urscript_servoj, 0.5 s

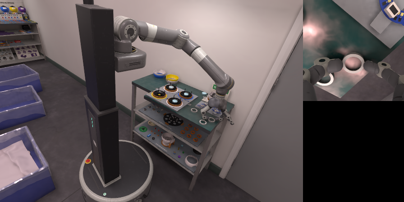R joints 1 96 -65 82 72 76 -64, 509 -393 8, 0 0 -100, 74 -68 0, 38, tips 0 -32 158, 30 124 157, 0 29 160, -30 124 157. Torso joints 929. Base. Camera -406 -824 674, 55 65 -53, 79 -60 9
servoj([0.0178, 1.6814, -1.1363, 1.4377, 1.2582, 1.3259, -1.1227])
rq_move(191)
set_thumb([0.000, -0.032, 0.158])
set_index([0.030, 0.124, 0.157])
set_middle([0.000, 0.029, 0.160])
set_ring([-0.030, 0.124, 0.157])
set_torso([0.929])
set_base([0.000, 0.000, 0.0000])

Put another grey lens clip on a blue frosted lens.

servoj([-0.0081, 1.6534, -1.1356, 1.4863, 1.2485, 1.3310, -1.1262])
rq_move(217)
set_thumb([0.000, -0.030, 0.157])
set_index([0.030, 0.114, 0.166])
set_middle([0.000, 0.026, 0.159])
set_ring([-0.030, 0.114, 0.166])
set_base([0.000, 0.000, 0.0003])
